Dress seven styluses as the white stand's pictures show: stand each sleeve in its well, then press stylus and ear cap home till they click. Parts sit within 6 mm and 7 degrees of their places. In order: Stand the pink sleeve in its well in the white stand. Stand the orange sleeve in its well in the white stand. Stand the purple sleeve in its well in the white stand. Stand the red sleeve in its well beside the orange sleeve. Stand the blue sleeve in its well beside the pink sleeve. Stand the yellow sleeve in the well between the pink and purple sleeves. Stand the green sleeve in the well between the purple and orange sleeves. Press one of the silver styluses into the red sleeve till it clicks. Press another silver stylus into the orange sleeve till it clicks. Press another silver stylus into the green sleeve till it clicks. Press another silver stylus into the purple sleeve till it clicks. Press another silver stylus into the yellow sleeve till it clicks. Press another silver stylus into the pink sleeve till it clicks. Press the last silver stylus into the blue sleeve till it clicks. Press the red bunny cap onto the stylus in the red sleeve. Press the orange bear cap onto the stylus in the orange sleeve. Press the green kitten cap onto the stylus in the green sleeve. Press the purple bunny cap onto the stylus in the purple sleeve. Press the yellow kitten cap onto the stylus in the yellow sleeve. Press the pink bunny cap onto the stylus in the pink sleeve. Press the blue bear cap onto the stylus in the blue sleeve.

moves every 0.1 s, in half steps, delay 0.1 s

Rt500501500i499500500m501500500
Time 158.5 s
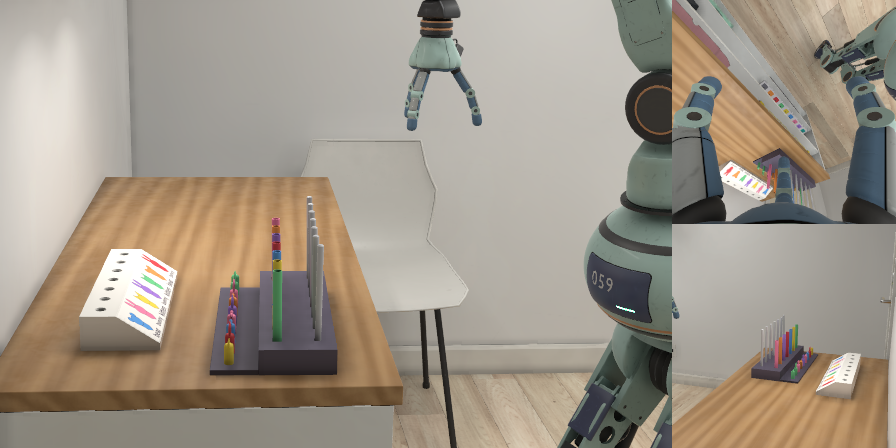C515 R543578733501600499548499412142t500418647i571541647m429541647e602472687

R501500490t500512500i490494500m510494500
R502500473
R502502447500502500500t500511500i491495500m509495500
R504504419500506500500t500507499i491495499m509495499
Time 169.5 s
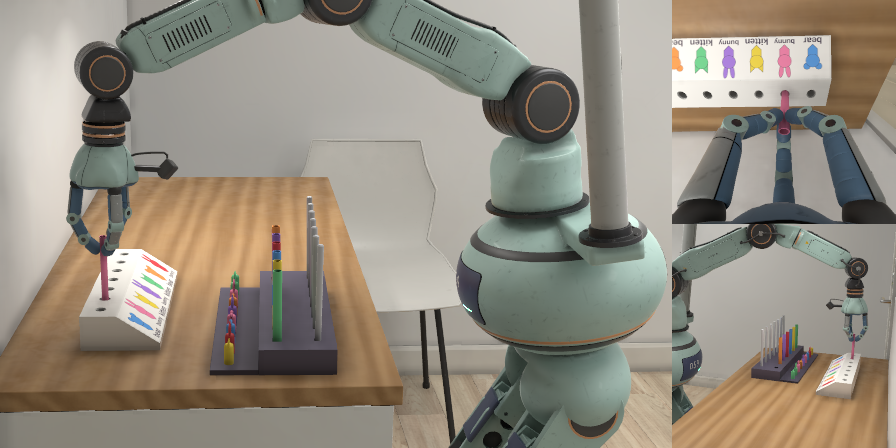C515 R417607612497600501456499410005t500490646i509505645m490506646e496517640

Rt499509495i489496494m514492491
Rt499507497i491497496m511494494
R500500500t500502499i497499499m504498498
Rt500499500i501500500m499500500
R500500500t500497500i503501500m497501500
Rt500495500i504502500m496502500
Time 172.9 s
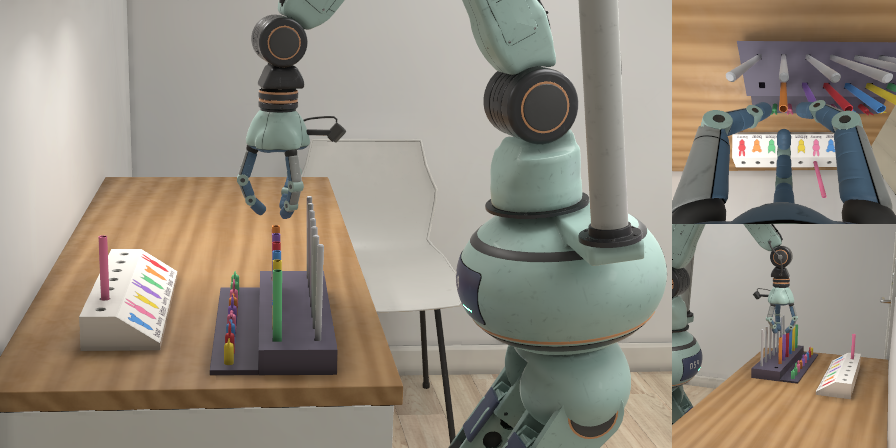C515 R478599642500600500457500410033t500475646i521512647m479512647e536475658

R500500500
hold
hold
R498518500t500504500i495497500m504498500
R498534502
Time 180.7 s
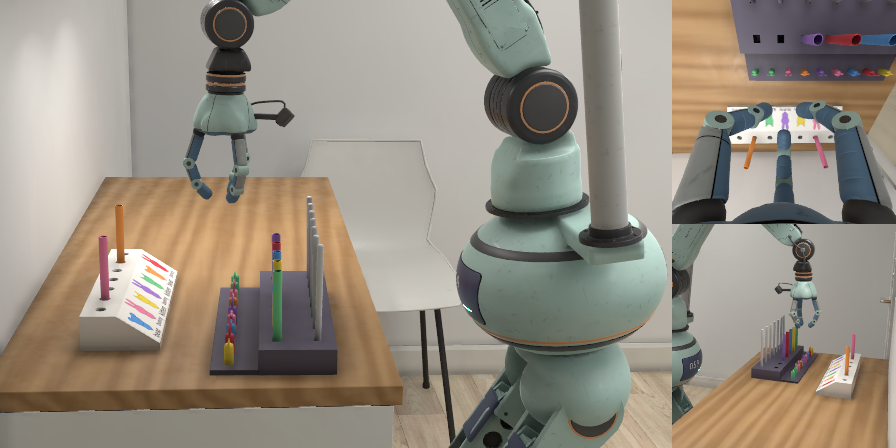C515 R463592637499600499457499410033t500476647i521512647m478513647e533477656

R578510466
R553532476
R529540488
R509532495
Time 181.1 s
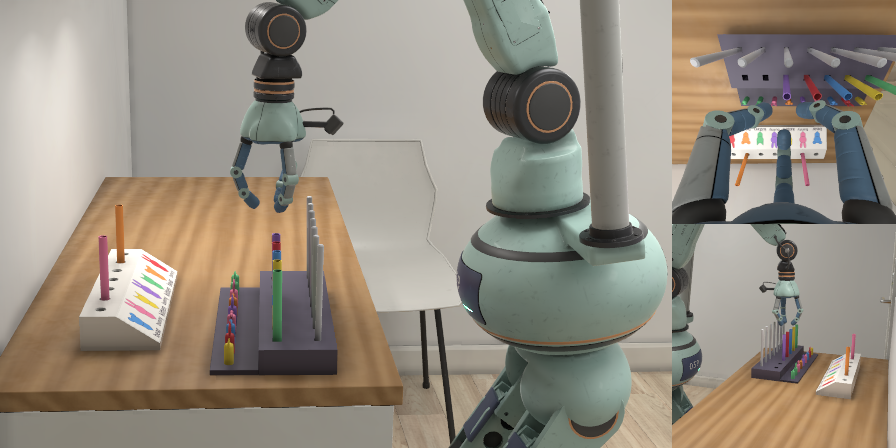C515 R478596631499600500457500410033t500476647i521512647m478513647e537475655

R502518500
R500508500
hold
hold
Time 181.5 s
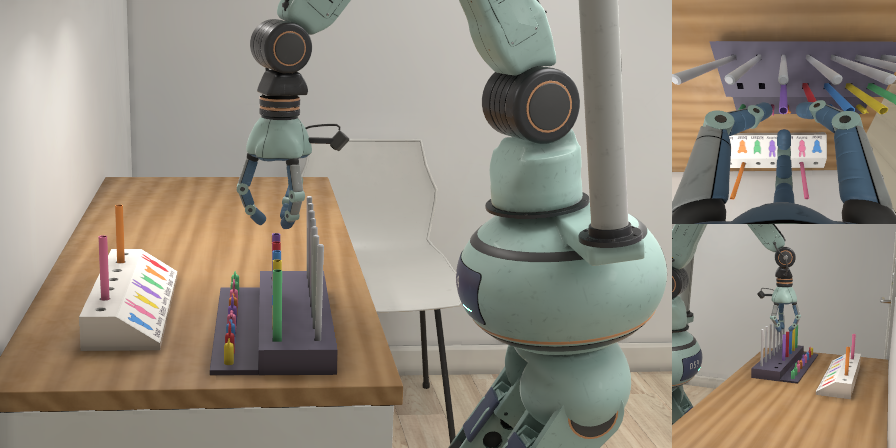C515 R479600630500600500457500410033t500476647i521512647m478513647e536476654

hold
hold
R498516502t500505500i496497500m504497500
R498534502
R498540502t500505500i495497500m504497500
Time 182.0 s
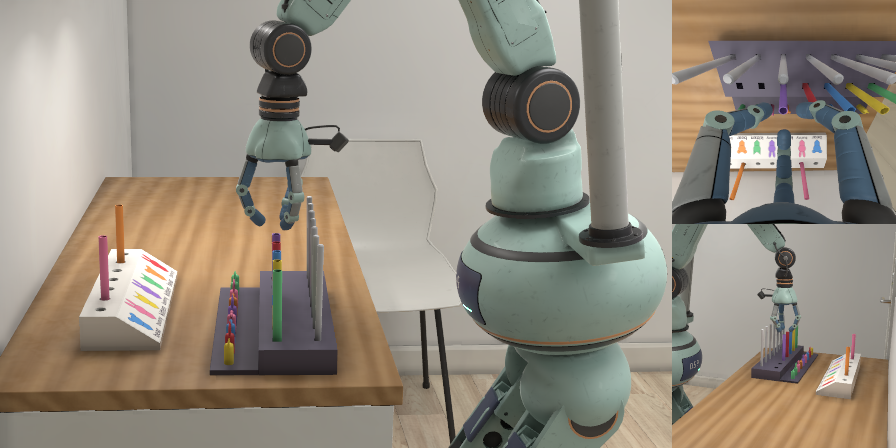C515 R478602631500600500457500410029t500478647i520511647m480512647e533477654

R498536502t500505500i495497500m505498500
R500528500t500505500i495498500m505498500
R500516500t500505500i495498500m505498500
Rt500505500i495497500m505497500
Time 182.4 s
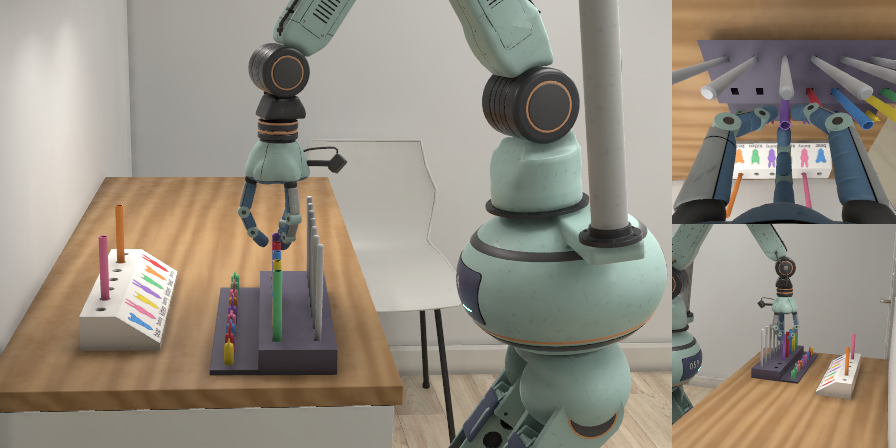C515 R478609631500600500457500410019t500484647i515508647m484509647e530479652

Rt500505500i495497500m505497500
Rt500505500i495497500m505497500
R500498500t500501499i498499499m502499499
R500488500t500505497i493496496m507496496
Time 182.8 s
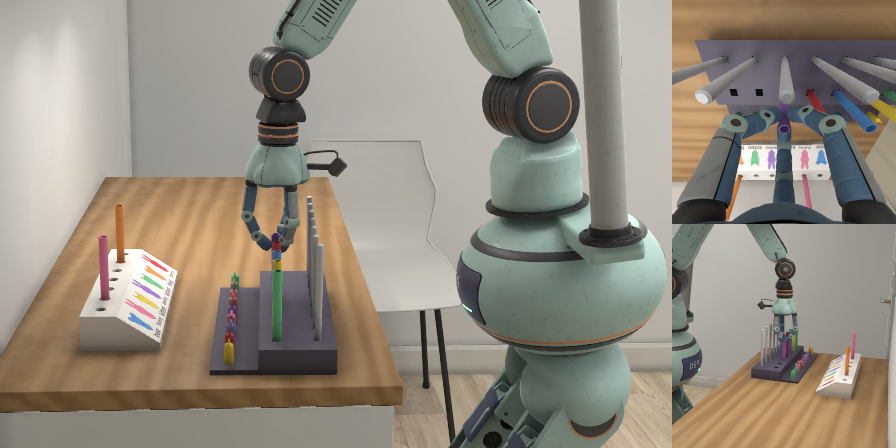C515 R478609631500600500457500410009t500489647i511506648m488507648e529479652

R500474500t500509495i488493492m512493492
R500456500t500511494i486492491m514492491
R498442500
R478434501i487494492m513492492
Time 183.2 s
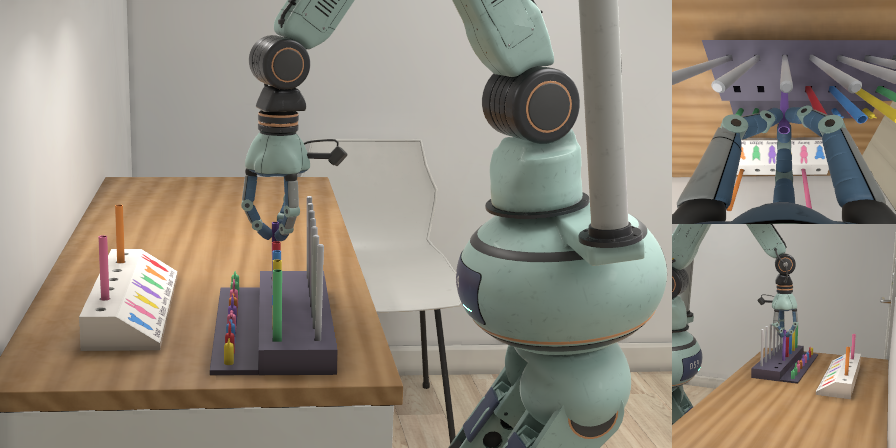C515 R478602631499600500457500410005t500490646i509504646m490506646e535476655

R452432503
R422452505i488495493
R402476506
R392488508
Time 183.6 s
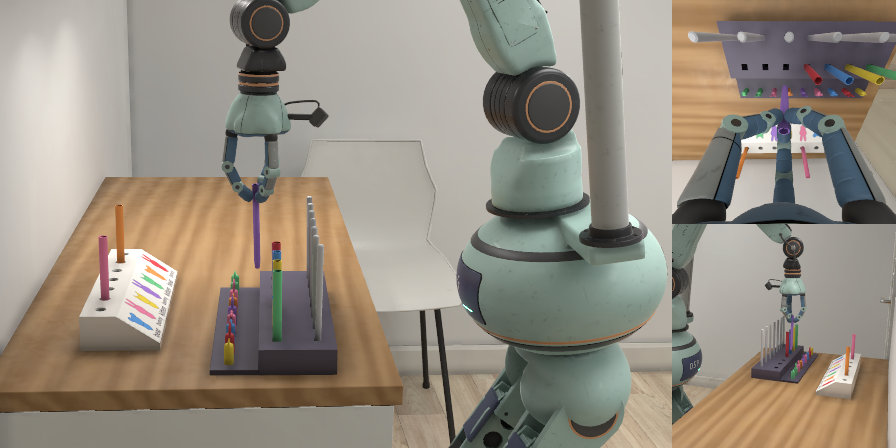C515 R465590632500600500457500410005t500490646i509504646m490506646e531478655

R388490506
R390490506500498500500
R390490508
R392490508
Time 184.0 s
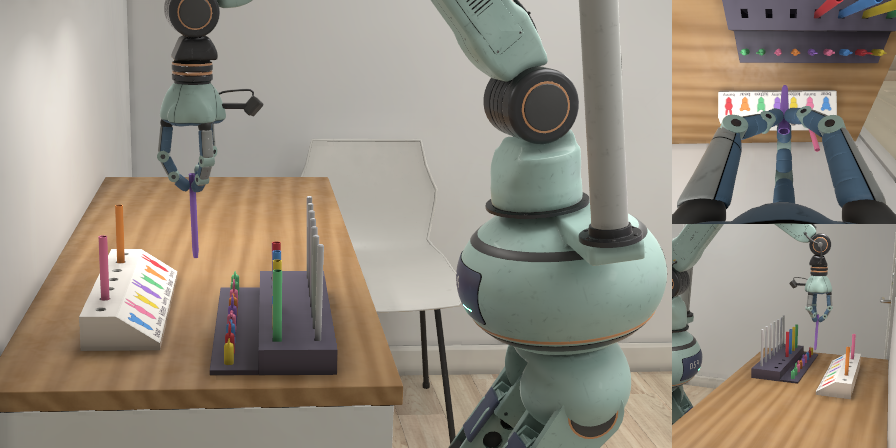C515 R441587633501600500458500409005t500490646i509504646m490506646e515490653

R394492507
R408500505
R426508505
R454514503
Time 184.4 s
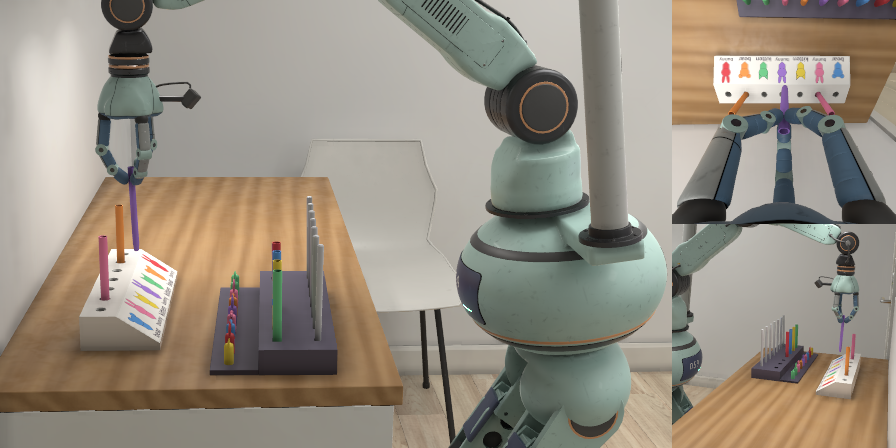C515 R420587634501600500458500409005t500490646i509504646m490506646e500505652

R480516501
R494512501
R500504500
R502500500500500502500
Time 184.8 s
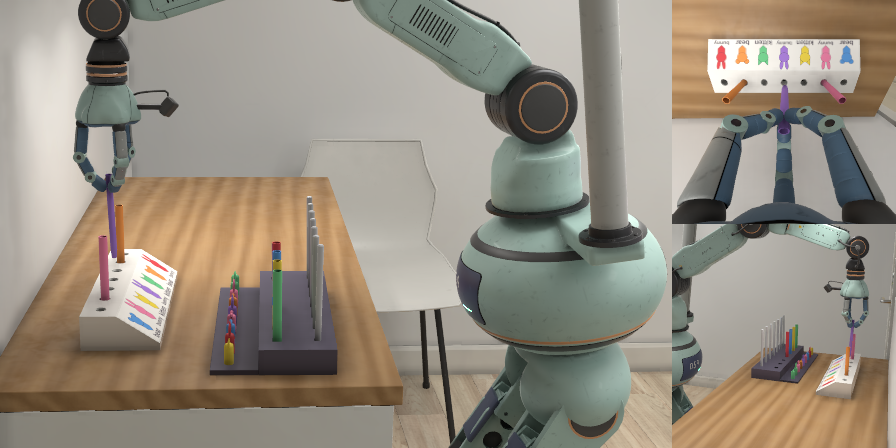C515 R415590635501600500458500409005t500490646i509504646m490506646e498508652

Ri488496494m513491492
R500500500
hold
hold
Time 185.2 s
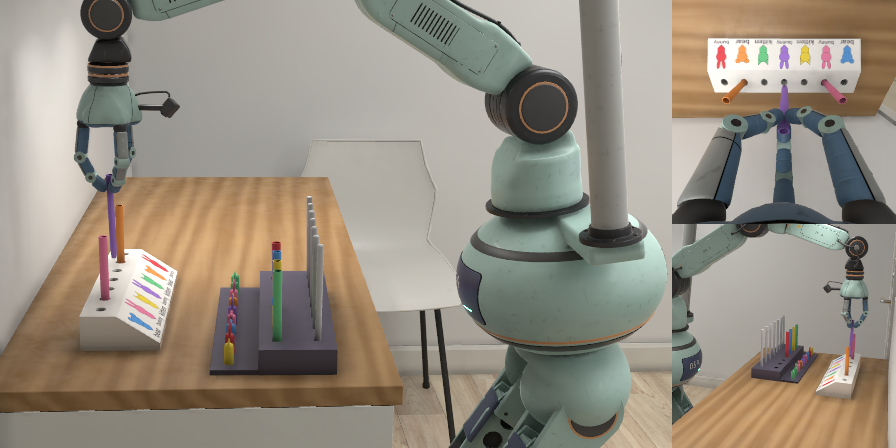C515 R415589634500600500458500409005t500490646i509505646m490506646e499508652

R502512500500500502500
R502526500503500504500
R502536500503500504500
R502540500500500502500
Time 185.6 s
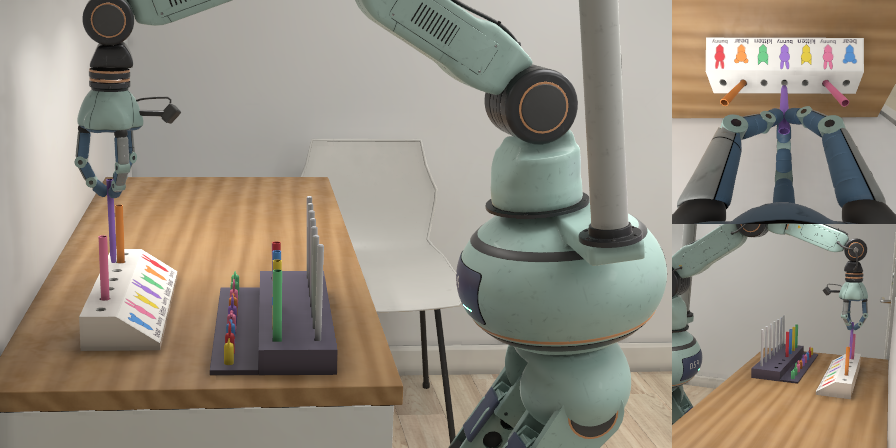C515 R416593635498600501458500409005t500491646i509505646m490506646e499508651

R500534500
R500528500
R500532500
R500538500
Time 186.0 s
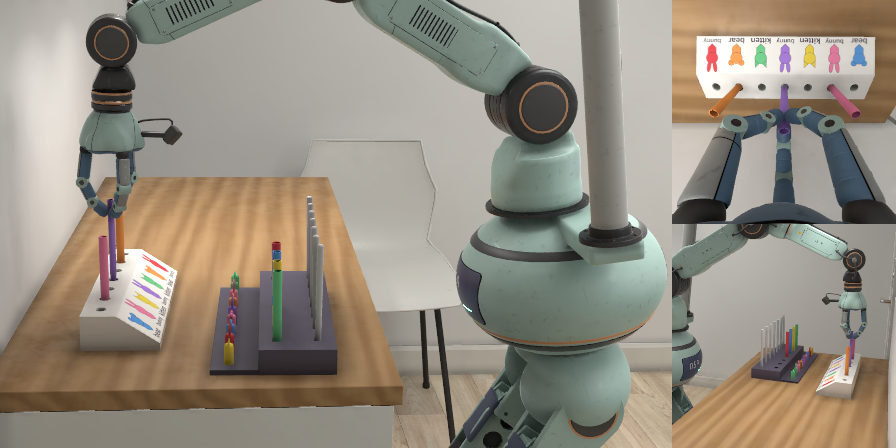C515 R416601634498600501458500409005t500491646i509505646m490506646e497510651

R500534500
R500524500
R500512500
hold
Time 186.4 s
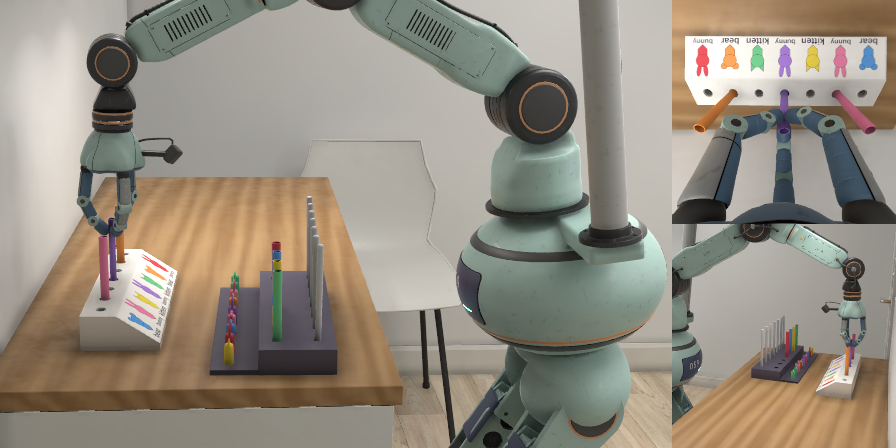C515 R416607634498600501458500409005t500491645i508505646m490506646e496512651

hold
Rt500506497i491497495m510494494
Rt500502499i497499498m504498498
R500500500t500499500i501501500m499500500
Rt500497500i503502500m497501500
Rt500495500i504502500m496502500
Rt500486500i512507500m489506500
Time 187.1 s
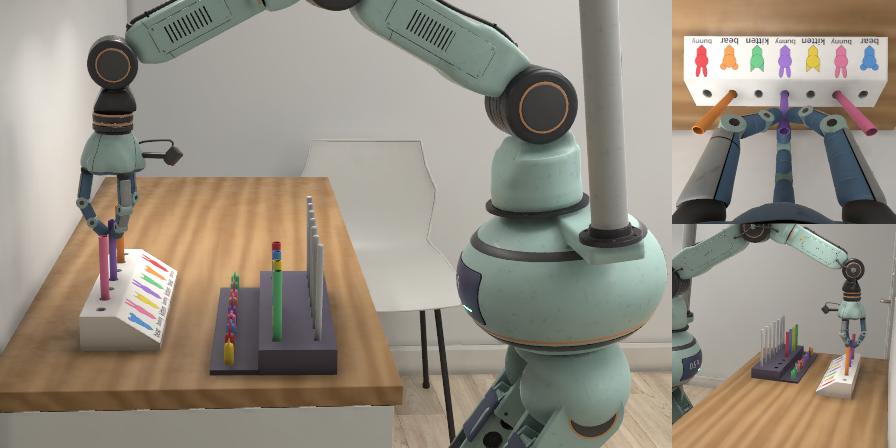C515 R416607634498600501458500409011t500487646i511507646m487507646e496512651

Ri510506501m490506500
Rt500491501m494504501
Rm498501500
hold
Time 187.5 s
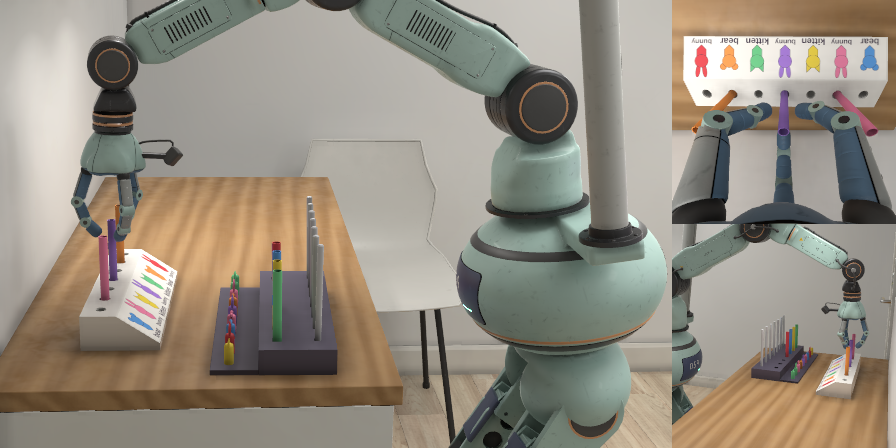C515 R416607634498600501458500409033t500475647i521512647m478512647e496512651

R500498500
R500488500
R500476500
R500462500
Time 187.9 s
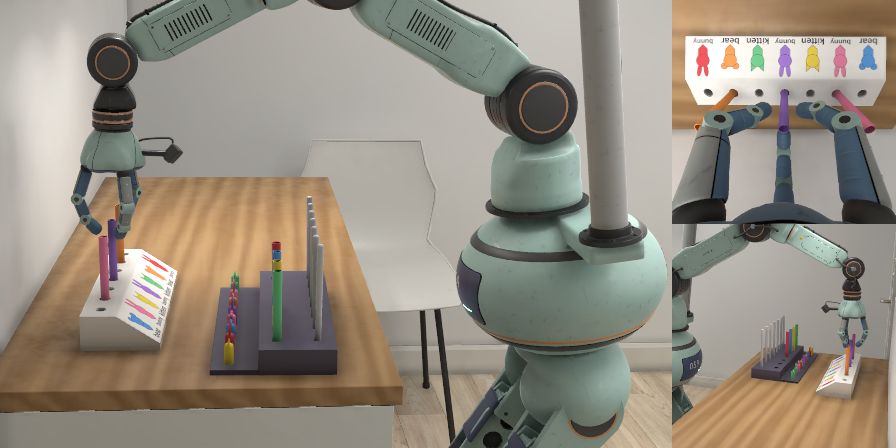C515 R416605634497600501458500409033t500475647i521512647m479512646e496511651

R506452499
R531454493
R562464485
R584478478
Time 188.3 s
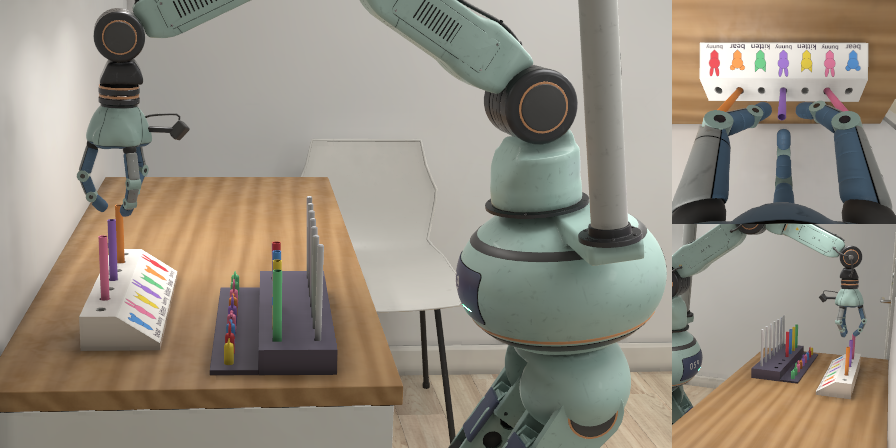C515 R422595633497600501458499409033t500475647i521512647m479512646e503501651

R594490476500500498500
R596494476
R596494476499500496500
R596492476
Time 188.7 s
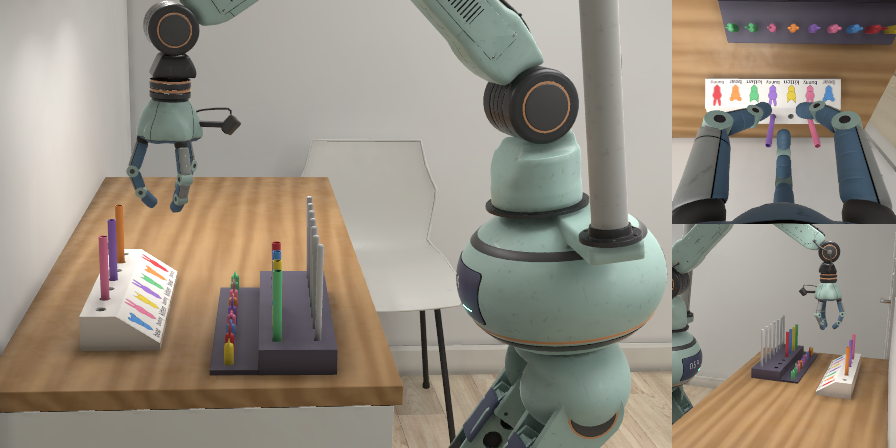C515 R443593628498600501458500409033t500475647i521512647m479512646e517488651

R596492476499502496500
R596494476
R596496476
R592496477
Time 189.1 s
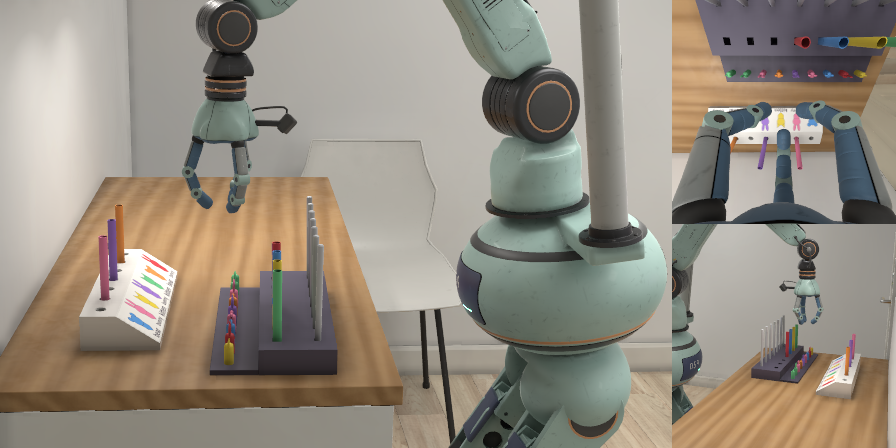C515 R462592623499600501457500410033t500475647i521512647m479512646e527481651

R586502477
R562522483
R535538491
R514536496
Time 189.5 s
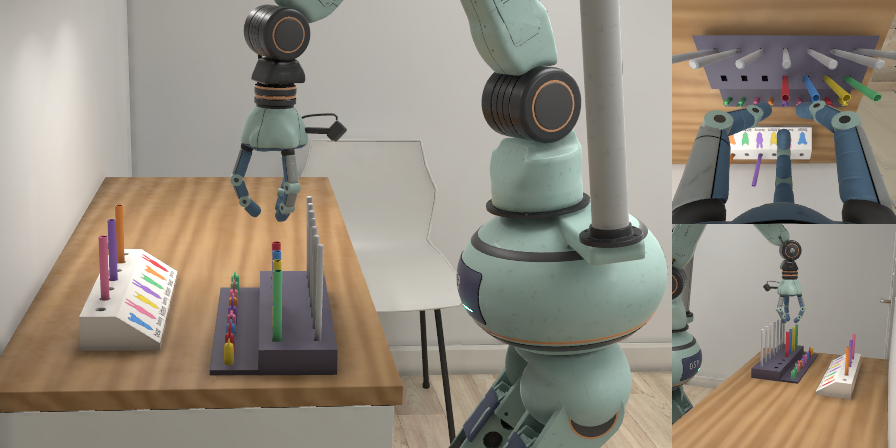C515 R478595619499600501457500410033t500475647i521512647m479512646e536476652

R504524497498500498500
R502512500
hold
hold
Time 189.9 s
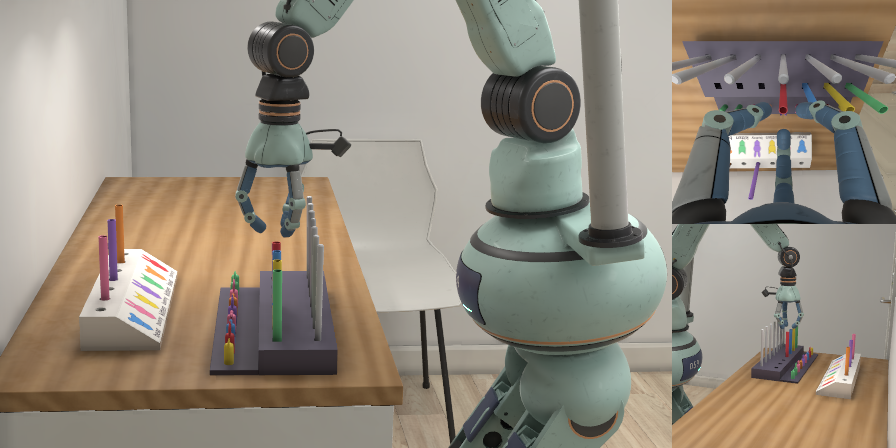C515 R480600619500600500457500410033t500475647i521512647m479512646e534477650

R498500500
hold
hold
hold
R500518500t500505500i496497500m504498500
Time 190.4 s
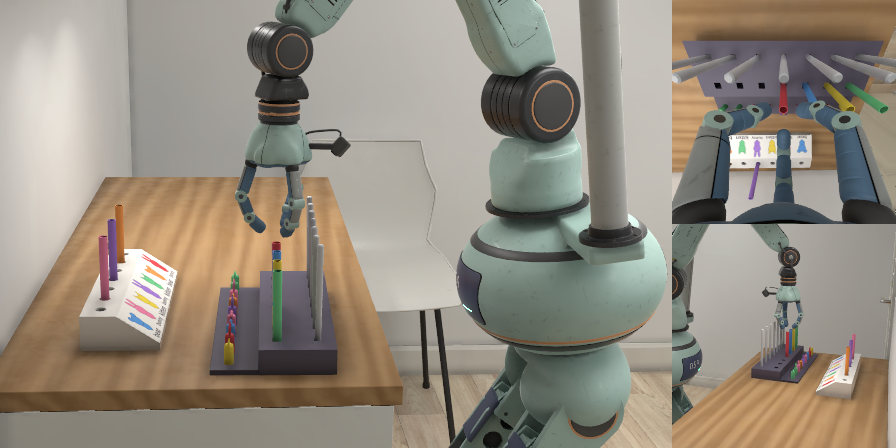C515 R479600619500600500457500410033t500475647i521512647m479512646e534477650

R498534502
R498540502t500506500i495497500m504498500
R498538500t500506500i495497500m504498500
R500528500t500505500i495497500m504498500
